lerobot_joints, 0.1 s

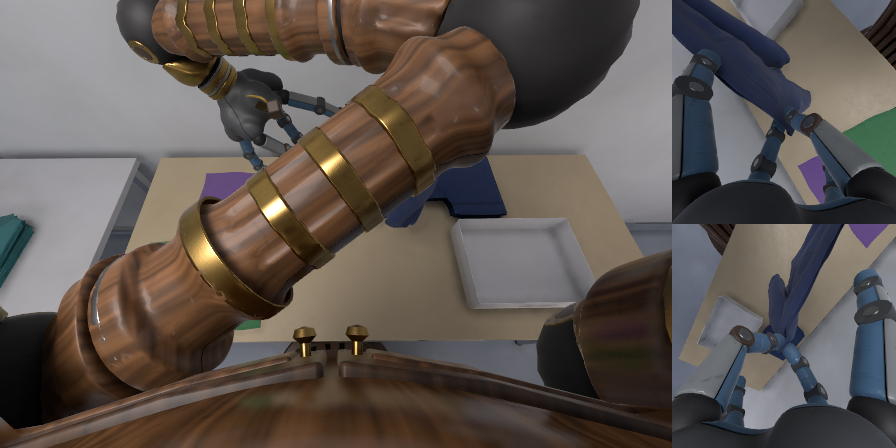R joints 64 104 -62 117 119 -101 72, 531 -260 1442, 1 11 -99, 98 -18 -1, 0, tips 0 -11 173, 122 0 175, 1 9 172, -116 0 177. L joints -67 109 91 134 -87 -108 -63, 503 52 1281, 3 -57 -82, -100 -3 -1, 0, tips 0 11 183, 116 0 177, 0 -8 183, -116 0 177. Torso joints 479. Base. Camera 101 -6 1704, 47 -1 -89, -3 -100 0
{"right_j1.pos": 64.0, "right_j2.pos": 104.3, "right_j3.pos": -61.7, "right_j4.pos": 117.4, "right_j5.pos": 119.1, "right_j6.pos": -101.1, "right_j7.pos": 71.9, "right_grip.pos": 0, "right_thumb_x.pos": 0.0, "right_thumb_y.pos": -10.8, "right_thumb_z.pos": 173.5, "right_index_x.pos": 121.7, "right_index_y.pos": 0.3, "right_index_z.pos": 175.0, "right_middle_x.pos": 1.2, "right_middle_y.pos": 8.8, "right_middle_z.pos": 171.8, "right_ring_x.pos": -115.7, "right_ring_y.pos": 0.0, "right_ring_z.pos": 176.9, "left_j1.pos": -66.9, "left_j2.pos": 108.7, "left_j3.pos": 90.6, "left_j4.pos": 134.0, "left_j5.pos": -87.0, "left_j6.pos": -108.0, "left_j7.pos": -63.2, "left_grip.pos": 0, "left_thumb_x.pos": 0.0, "left_thumb_y.pos": 10.9, "left_thumb_z.pos": 183.0, "left_index_x.pos": 115.6, "left_index_y.pos": 0.0, "left_index_z.pos": 177.3, "left_middle_x.pos": 0.3, "left_middle_y.pos": -7.6, "left_middle_z.pos": 182.7, "left_ring_x.pos": -115.8, "left_ring_y.pos": 0.0, "left_ring_z.pos": 176.8, "t1.pos": 478.9, "forward.pos": 0.0, "left.pos": 0.0, "turn_left.pos": 0.0}

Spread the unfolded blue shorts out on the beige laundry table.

{"right_j1.pos": 66.5, "right_j2.pos": 105.0, "right_j3.pos": -63.5, "right_j4.pos": 119.0, "right_j5.pos": 119.7, "right_j6.pos": -98.3, "right_j7.pos": 68.5, "right_grip.pos": 0, "right_thumb_x.pos": 0.0, "right_thumb_y.pos": 7.2, "right_thumb_z.pos": 160.5, "right_index_x.pos": 122.1, "right_index_y.pos": 0.3, "right_index_z.pos": 174.4, "right_middle_x.pos": 0.3, "right_middle_y.pos": -16.6, "right_middle_z.pos": 152.0, "right_ring_x.pos": -115.8, "right_ring_y.pos": 0.0, "right_ring_z.pos": 176.9, "left_j1.pos": -68.4, "left_j2.pos": 107.3, "left_j3.pos": 86.0, "left_j4.pos": 132.9, "left_j5.pos": -90.0, "left_j6.pos": -108.9, "left_j7.pos": -61.5, "left_grip.pos": 0, "left_thumb_x.pos": 0.0, "left_thumb_y.pos": -28.0, "left_thumb_z.pos": 155.2, "left_index_x.pos": 115.5, "left_index_y.pos": 0.0, "left_index_z.pos": 177.3, "left_middle_x.pos": 0.3, "left_middle_y.pos": 44.3, "left_middle_z.pos": 142.0, "left_ring_x.pos": -115.7, "left_ring_y.pos": 0.0, "left_ring_z.pos": 176.9, "t1.pos": 478.9, "forward.pos": 0.0, "left.pos": 0.0, "turn_left.pos": 0.0}
